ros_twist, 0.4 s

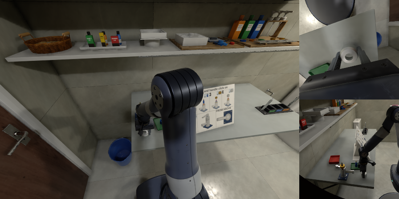R 414 84 35, -2 -1 -100, 8 100 -1, 49. Base. Head -12 40. Camera 24 136 667, 74 -16 -65, -21 -98 0

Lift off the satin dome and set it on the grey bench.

twist: {linear: {x: -0.001, y: -0.001, z: -0.042}, angular: {x: 0.00, y: 0.00, z: 0.00}}
gripper: {position: 0.039}
cmd_vel: {linear: {x: 0.000, y: 0.000}, angular: {z: 0.000}}
head: {pan: 0.00, tilt: 0.00}
